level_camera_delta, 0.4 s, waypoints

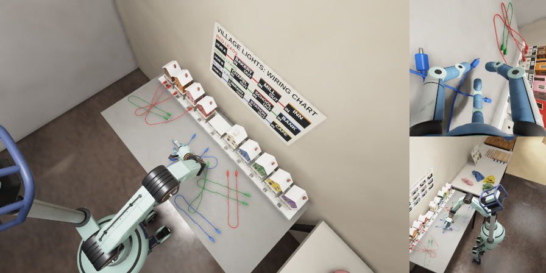R -106 1194 388, -48 60 64, 50 -41 77, 33, tips 0 -25 146, 22 12 146, -21 13 146. Base. Camera 1247, 5 93 35, 100 -5 0

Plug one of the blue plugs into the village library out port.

R488527528500499500501t500500500i500500500m500500500 B500500500
